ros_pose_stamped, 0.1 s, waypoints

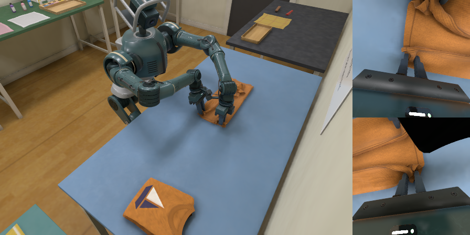R 434 -42 817, 31 0 -95, -1 -100 0, 18. L 558 -52 817, 1 -1 -100, 1 100 -1, 16. Base. Camera 822 -854 1643, -40 59 -70, 83 56 0
right_pose: {position: {x: 0.4339, y: -0.0418, z: 0.8173}, orientation: {x: -0.987, y: 0.005, z: -0.159, w: 0.000}}
right_gripper: {position: 0.0175}
left_pose: {position: {x: 0.5582, y: -0.0523, z: 0.8166}, orientation: {x: 0.005, y: 1.000, z: -0.006, w: 0.006}}
left_gripper: {position: 0.0163}
base: {forward: 0.0000, left: 0.0000, turn_left: 0.000}

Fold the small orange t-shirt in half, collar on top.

right_pose: {position: {x: 0.4348, y: -0.0383, z: 0.8133}, orientation: {x: -0.987, y: 0.002, z: -0.160, w: -0.002}}
right_gripper: {position: 0.0119}
left_pose: {position: {x: 0.5578, y: -0.0484, z: 0.8126}, orientation: {x: 0.009, y: 1.000, z: 0.000, w: 0.004}}
left_gripper: {position: 0.0104}
